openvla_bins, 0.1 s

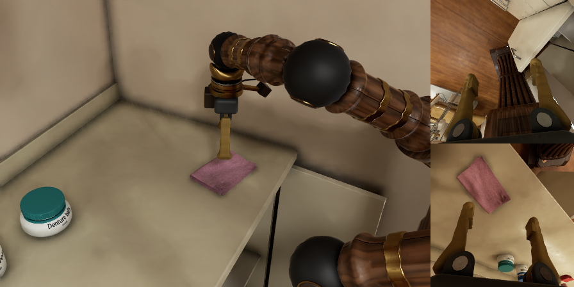R 20 -11 1036, -2 82 58, -1 58 -82, 100. L 110 304 609, -1 82 57, -32 -55 77, 100. Camera 1631, 2 -82 -58

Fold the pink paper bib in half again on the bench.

done
